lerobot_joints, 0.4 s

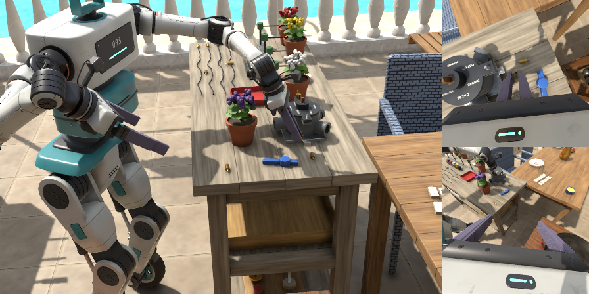R joints 50 80 -15 87 -60 94 -38, 457 -401 343, 39 64 -66, 81 -58 -9, 128. L joints 79 25 -86 73 -121 74 62, 656 168 61, 41 8 -91, 19 -98 0, 16. Torso joints 366. Base. Camera 1027 -1329 932, -34 79 -51, 93 36 -5
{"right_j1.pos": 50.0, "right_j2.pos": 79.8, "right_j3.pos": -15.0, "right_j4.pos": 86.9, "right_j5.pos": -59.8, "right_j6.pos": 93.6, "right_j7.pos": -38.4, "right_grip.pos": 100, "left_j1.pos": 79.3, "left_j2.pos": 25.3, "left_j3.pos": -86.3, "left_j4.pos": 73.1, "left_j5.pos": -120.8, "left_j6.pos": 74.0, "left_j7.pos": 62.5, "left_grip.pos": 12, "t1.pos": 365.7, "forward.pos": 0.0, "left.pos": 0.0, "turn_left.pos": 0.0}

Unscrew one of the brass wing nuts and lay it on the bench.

{"right_j1.pos": 49.9, "right_j2.pos": 79.8, "right_j3.pos": -15.0, "right_j4.pos": 86.8, "right_j5.pos": -59.7, "right_j6.pos": 93.6, "right_j7.pos": -38.5, "right_grip.pos": 100, "left_j1.pos": 75.5, "left_j2.pos": 23.4, "left_j3.pos": -87.7, "left_j4.pos": 70.3, "left_j5.pos": -124.2, "left_j6.pos": 70.4, "left_j7.pos": 65.7, "left_grip.pos": 28, "t1.pos": 365.8, "forward.pos": 0.1, "left.pos": 0.0, "turn_left.pos": 0.0}
